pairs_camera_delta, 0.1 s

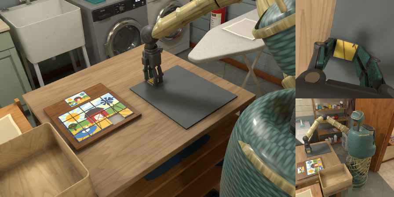R 28 -100 1414, 8 80 59, 60 44 -67, 62. Base. Camera 794, -8 -80 -59

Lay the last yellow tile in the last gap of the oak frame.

position x=+0 y=+2 z=+0 grip=-15 | base forward=+0 left=+0 turn_left=+0.0
